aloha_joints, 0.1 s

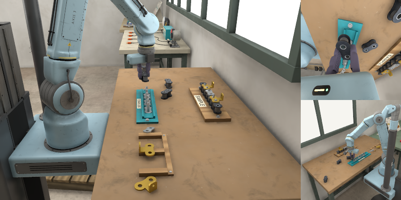R joints -39 9 -3 126 -12 51 89, 347 214 90, 0 1 -100, 92 39 0, 24. Torso joints 461. Camera 316 -816 422, 4 92 -40, 100 -5 0
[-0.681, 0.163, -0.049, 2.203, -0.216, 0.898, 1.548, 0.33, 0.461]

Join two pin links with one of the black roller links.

[-0.623, 0.108, -0.119, 2.248, -0.216, 0.918, 1.646, 0.21, 0.461]
